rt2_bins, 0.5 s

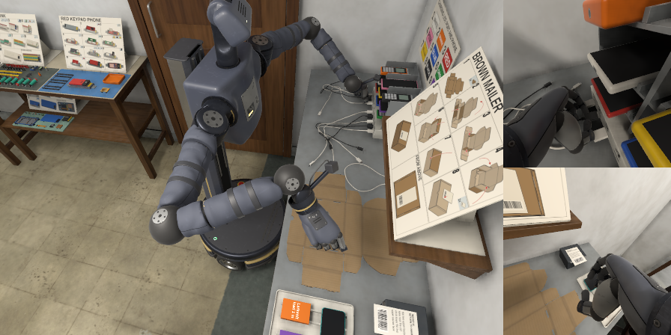R 498 -399 1048, 24 24 -94, 71 -71 0, 13, tips 17 28 106, 17 67 108, 6 43 74, -10 40 66, -22 39 60. L 521 544 794, 45 10 -89, 17 -98 -2, 4, tips 16 -34 106, 19 -60 109, 6 -45 62, -10 -43 56, -22 -42 51. Base. Camera 471 -806 1804, -27 58 -77, 93 35 -6

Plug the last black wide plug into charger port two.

0 128 128 128 128 128 128 221 128 128 128 128 128 128 128 128 128 128 128 128 128 128 128 128 128 128 129 128 127 255 128 128 128 128 128 128 128 128 128 128 128 128 128 128 128 128 128 128
